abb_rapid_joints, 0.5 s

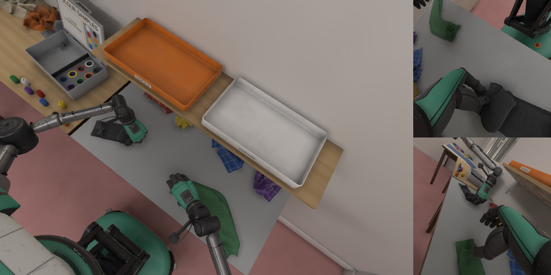R joints 72 68 -81 123 100 -29 -32, 430 -75 123, 12 32 -94, 32 88 34, 60, tips 15 9 124, 21 84 125, 4 85 125, -13 85 122, -28 86 110. L joints 65 47 -64 83 86 -81 -71, 513 238 25, 5 32 -95, 17 93 32, 1, tips 16 -37 125, 21 -53 126, 6 -52 126, -13 -47 121, -28 -49 109. Torso joints 224. Base. Camera 322 -179 978, 38 15 -91, 58 -81 11
T_ROB_R: MoveAbsJ [71.8,68.2,-80.7,122.5,99.9,-28.8,-32.4], vmax, fine, tool0;
T_ROB_R: g_MoveTo 59.9;
T_ROB_R: Set_thumb [15.1,9.5,124.3];
T_ROB_R: Set_index [20.9,84.2,125.3];
T_ROB_R: Set_middle [4.1,84.6,125.5];
T_ROB_R: Set_ring [-12.5,85.1,122.0];
T_ROB_R: Set_little [-27.7,86.4,109.6];
T_ROB_L: MoveAbsJ [65.1,47.3,-64.5,83.0,85.6,-81.0,-71.0], vmax, fine, tool0;
T_ROB_L: g_MoveTo 0.7;
T_ROB_L: Set_thumb [15.6,-37.0,125.2];
T_ROB_L: Set_index [21.4,-53.2,126.5];
T_ROB_L: Set_middle [6.3,-52.3,125.9];
T_ROB_L: Set_ring [-12.8,-47.0,121.3];
T_ROB_L: Set_little [-27.9,-49.3,109.3];
Set_torso [224.0];
Set_base [0.0,0.0,0.0];

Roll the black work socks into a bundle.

T_ROB_R: g_MoveTo 60.1;
T_ROB_R: Set_thumb [15.2,9.3,124.3];
T_ROB_R: Set_index [20.9,84.4,125.3];
T_ROB_R: Set_middle [4.2,84.7,125.5];
T_ROB_R: Set_ring [-12.5,85.3,122.1];
T_ROB_R: Set_little [-27.4,86.1,109.5];
T_ROB_L: MoveAbsJ [59.7,51.5,-55.8,78.4,101.6,-79.2,-79.6], vmax, fine, tool0;
T_ROB_L: g_MoveTo 0.0;
T_ROB_L: Set_thumb [21.8,-84.0,97.1];
T_ROB_L: Set_index [18.4,-25.0,112.1];
T_ROB_L: Set_middle [5.2,-37.9,118.6];
T_ROB_L: Set_ring [-12.7,-46.7,121.1];
Set_base [0.0,-0.1,0.0];
